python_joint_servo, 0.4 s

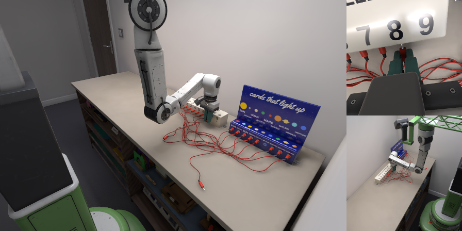R joints 29 -1 -37 108 -1 -107 7, 692 -11 49, 0 0 -100, 1 -100 0, 10. Torso joints 585. Base. Camera -31 -548 576, 57 66 -50, 76 -65 0
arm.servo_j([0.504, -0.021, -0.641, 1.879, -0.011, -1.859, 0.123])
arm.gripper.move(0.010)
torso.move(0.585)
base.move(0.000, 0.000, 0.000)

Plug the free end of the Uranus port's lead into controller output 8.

arm.servo_j([0.502, -0.014, -0.641, 1.868, -0.006, -1.854, 0.127])
arm.gripper.move(0.000)
